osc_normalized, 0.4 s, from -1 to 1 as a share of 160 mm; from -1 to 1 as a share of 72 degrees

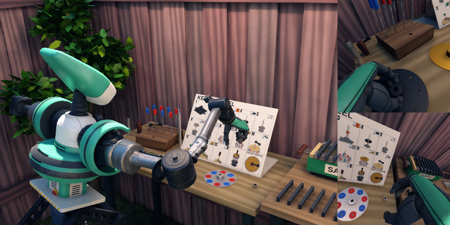R 541 -393 241, 4 16 -99, 97 -25 0, 41, tips 15 19 124, 23 75 126, 6 75 125, -10 40 66, -22 40 59. L 435 325 22, 1 -39 -92, -100 0 -1, 28, tips 15 -25 125, 24 -68 126, 6 -67 126, -10 -40 66, -22 -39 59. Base. Camera -529 -1230 888, 61 70 -36, 74 -67 -5

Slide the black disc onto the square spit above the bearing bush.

[0.000, 0.000, 0.000, 0.000, 0.000, 0.000, 0.15, 0.000, 0.000, 0.000, 0.000, 0.000, 0.000, 0.000, 0.000, 0.000, 0.000, 0.000, 0.000, 0.000, 0.000, 0.000, 0.000, 0.000, 0.000, 0.000, 0.000, 0.000, 0.80, 0.010, -0.123, -0.030, -0.010, 0.061, -0.018, 0.001, 0.047, -0.018, 0.000, 0.000, -0.026, 0.005, 0.000, -0.019, 0.000, 0.000, 0.000]
